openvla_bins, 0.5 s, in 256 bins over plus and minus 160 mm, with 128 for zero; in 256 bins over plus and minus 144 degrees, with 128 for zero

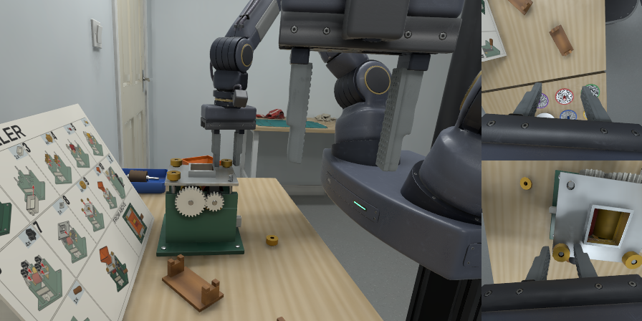R -32 0 694, -6 96 27, -94 4 -35, 36. L 79 -8 244, -6 96 27, 99 9 -10, 60. Base. Camera 345, 6 -96 -27

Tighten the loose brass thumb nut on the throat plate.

128 128 128 130 102 121 83 128 128 128 128 128 128 138 128 128 128
